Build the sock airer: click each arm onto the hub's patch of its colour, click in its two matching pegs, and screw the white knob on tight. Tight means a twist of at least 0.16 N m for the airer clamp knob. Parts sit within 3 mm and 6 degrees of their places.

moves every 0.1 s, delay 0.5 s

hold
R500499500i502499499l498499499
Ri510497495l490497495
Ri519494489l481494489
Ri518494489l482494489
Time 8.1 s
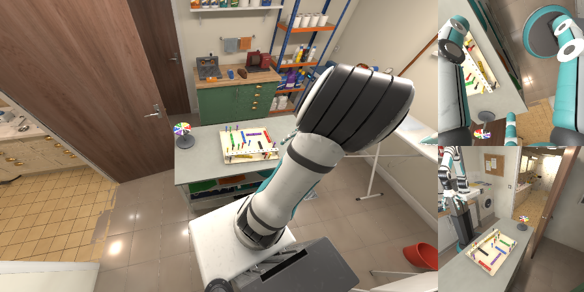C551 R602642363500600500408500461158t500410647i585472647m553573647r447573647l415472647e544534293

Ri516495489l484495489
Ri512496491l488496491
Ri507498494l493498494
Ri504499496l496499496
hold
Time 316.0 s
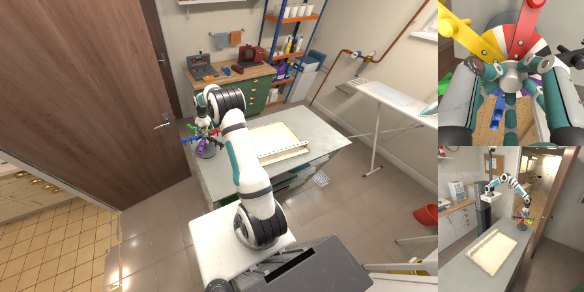C551 R475684427500600499464499407034t500478645i527491647m516521647r484522647l474490647e507570345

R502500499500552500500
R502500499500552500500
R502500499499553500500
R502500499499553500500
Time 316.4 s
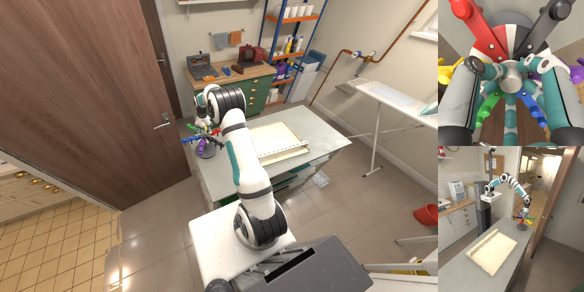C551 R475684427499600500408499460034t500478645i527491647m516521647r484522647l474490647e507569344

R502500499500552500500
R502500498500552500500
R502500498499552500500
R502500499499552500500
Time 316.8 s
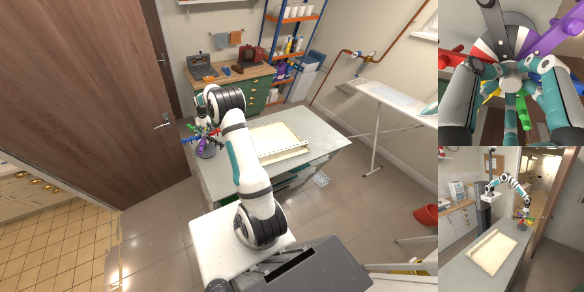C551 R475684427500600501407499537034t500478645i527491647m516521647r484522647l474490647e507569344

R501500498500552500500
R501500498500552500500
R501500499499552500500
R501500499499552501500
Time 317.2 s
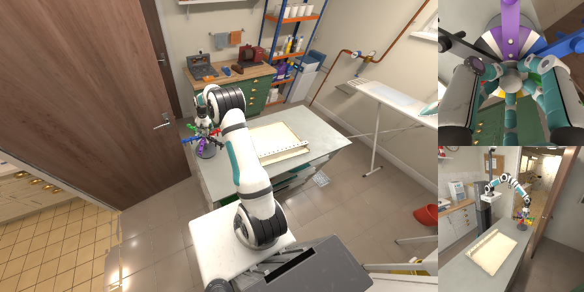C551 R475684427500600501461499592034t500478645i527491647m516521647r484522647l474490647e507569344

R501500499500553501500
R501500499500553500500
R501500499500552500500
R501500499500552500500
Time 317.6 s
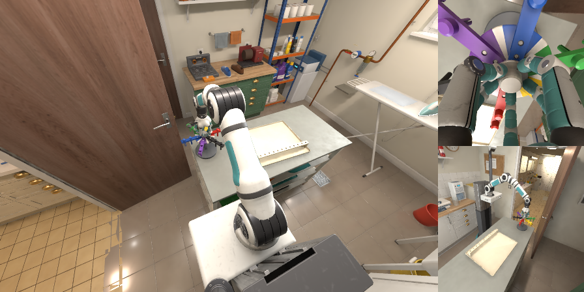C551 R475684427500600501537499593034t500478645i527491647m516521647r484522647l474490647e506569344

R501500499500552501500
R501500499500552501500
R501500499500551500500
R501500499500544500500
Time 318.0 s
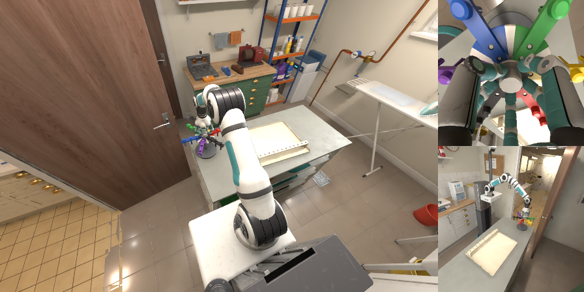C551 R475684427501600500592499539034t500478645i527491647m516521647r484522647l474490648e506570344

R501500499501536500500i480507490m487483489
R501500499501526500500t500506497i485505493m490487492r510488493l515506492
R501500500500516500500t500499500i493503497m496496497r504496497l506503497
Rt500494501i500501499m501502499r500501499l499501499
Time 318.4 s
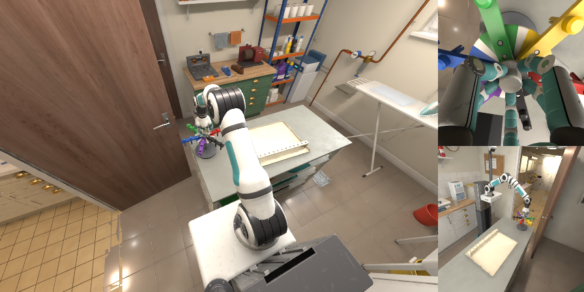C551 R475684427500600499593500462034t500478645i527491647m516521647r484522647l474490648e506570345

R501500500501498500500t500493501m501503499r499502499l499501499
R501500499501492500500i501500500r499502500
R501499499500487500500m501502500
R501499499500479500500l499500500
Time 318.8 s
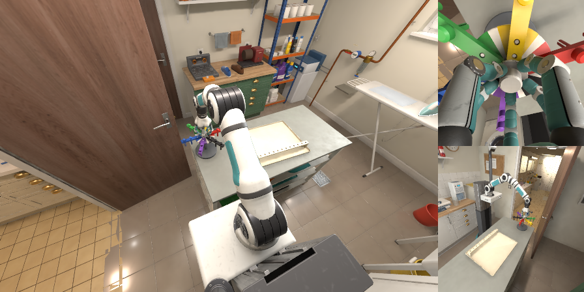C551 R475684427500600500559500419034t500478645i527491647m516521647r484521647l474490647e506570344

R501499500500470501500
R501499499500459501500t500501500
R501499499500452500500
R501499499500449500500
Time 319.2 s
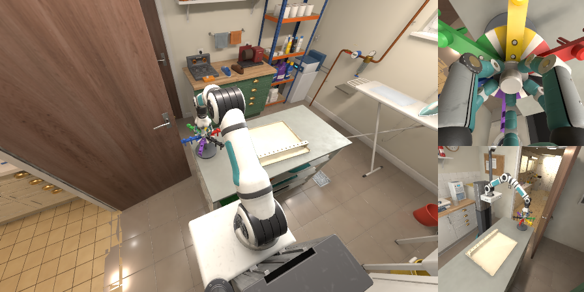C551 R475684427500600500558500419041t500471646i527492646m516523646r483523646l473491646e506570344

R501499500500448500500
R502499500500447500500
R501499499500447500500
R501499499500448500500
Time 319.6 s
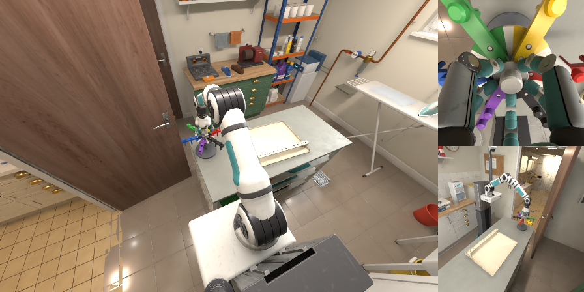C551 R475684427500600500588500452043t500470646i528491647m517524646r483524647l472491646e506570344

R501499499500448500500
R501499499500448500500
R501499499500448500500
R501499499500448500500
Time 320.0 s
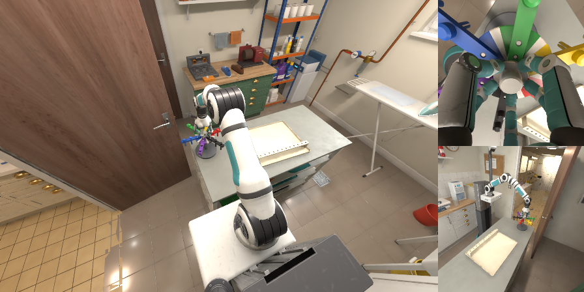C551 R475684427500600500596500528042t500471646i528491647m517524646r483524647l472491646e506570344

R502499499500448500500
R502499499499448500500
R501499500500448500500
R501500500500448500500
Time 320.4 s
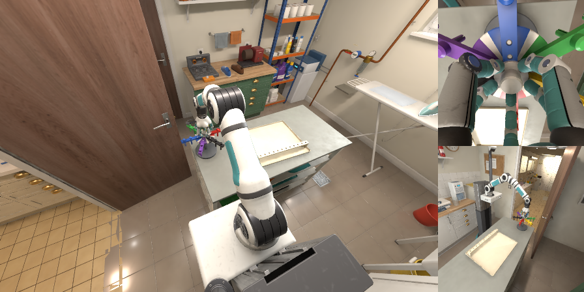C551 R475684427500600500548499588042t500471646i528491647m517524646r483524647l472491646e506570344

R501499499500448500500
R501499499500448500500
R501499499500447500500
R501499499500447500500
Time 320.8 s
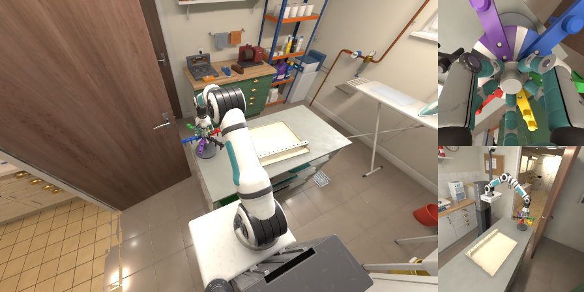C551 R476684427500600500471500596042t500471646i528491647m517524647r483524647l472491646e506570344

R501499499500448500500
R501499499500448500500
R501499499500448500500
R501499500500448500500
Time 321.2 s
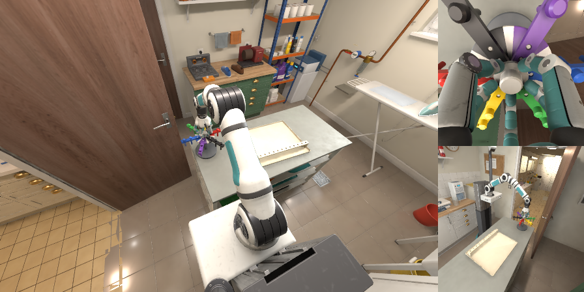C551 R475684427500600500412500547042t500471646i528491647m517524646r483524647l472491646e506570344

R501499500500448500500
R502499499500448500500
R502499499500449500500t500501500i498501500m499499500r501499500l501501500
R501499499500456501500t500504500i495502500m497496500r503496500l504502500
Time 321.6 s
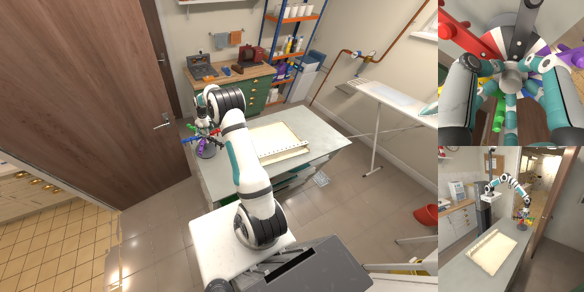C551 R475684427500600500404500470042t500471646i528491647m517524646r483524647l472491646e506570344

R501499499500464501500
R501499499500475500500t500504500i497500500m497496500r503496500l505501500
R501500500500484500500t500504500i499499499m497496500r500500499l500500499
R501501500500492500500t500501500i496500499m499499500r502497499l503501499
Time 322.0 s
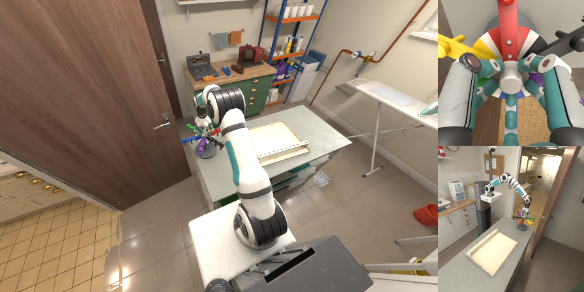C551 R475684427500600500454500411042t500471646i528491647m517524646r483524647l472491646e506570344

Rt500505498i489502496m495493496r507491496l510503496
Rt500505497i488503495m495491495r508490495l511503496
R501501499t500506497i487504494m494490494r509489494l512504495
Rt500505497i486504494m493490494r509488493l513504494
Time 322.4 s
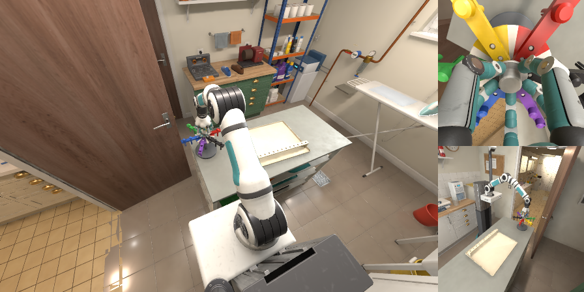C551 R475684427500600500507500400036t500475646i527493648m515521647r483522648l473491647e506570345

Rt500506497i484505493m492489493r510487493l514505493
R501501499500502500500i483505492m491488493r510486492l516505493
R501500499500503500500t500507497i482506491m491487492r511485491l517506492
R501500500500504500500t500508496i481506490m490486491r512484490l518506491
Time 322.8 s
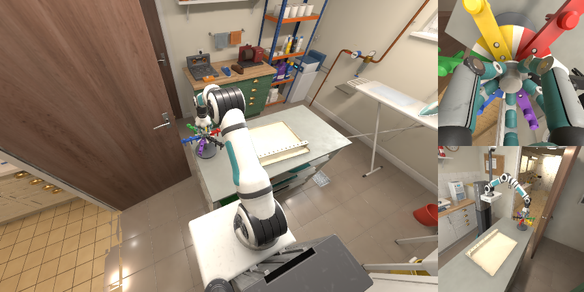C551 R475684427500600500514500401035t500477646i526492648m515521647r483522648l474491647e506570345

R501500500500508500500t500509496i480506490m489485491r513484490l519507491
R501500499501514500500
R501500499501522500500
R501500500500531500500
R501500500500541500500
